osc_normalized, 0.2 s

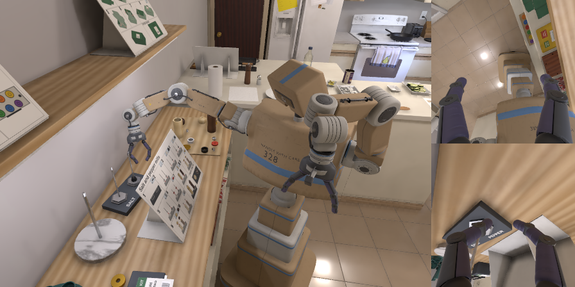R 303 -671 82, 18 32 -93, -87 50 0, 36, tips 0 -27 146, 0 25 146. L 377 157 342, 0 0 -100, 0 -100 0, 126, tips 0 75 146, 0 -74 147. Base. Camera 984 223 902, -69 -45 -56, -55 84 1

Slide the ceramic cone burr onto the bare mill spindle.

[-0.221, -0.045, -0.010, -0.004, -0.009, 0.323, 0.43, 0.000, 0.000, 0.000, 0.000, 0.000, 0.000, 0.001, -0.002, -0.001, 0.000, 0.000, 0.000, -1.00, 0.000, 0.000, 0.000, 0.000, 0.000, 0.000, 0.000, 0.000, 0.000]
